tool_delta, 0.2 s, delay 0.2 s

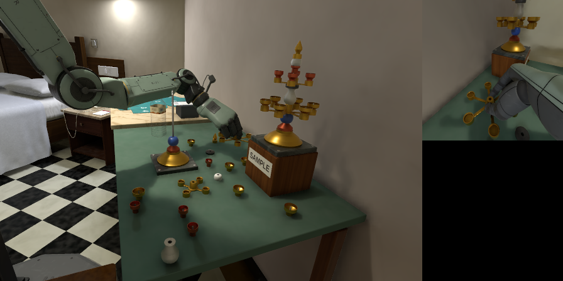R 102 296 820, 47 82 32, 57 -1 -82, 5, tips 19 40 148, 21 73 150, 9 54 76, -13 51 68. Base. Camera 366, 2 37 93, 100 -5 0

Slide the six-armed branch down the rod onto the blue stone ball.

R503480427516500475495t502515496i502486495m500499501r500500501 B500500500
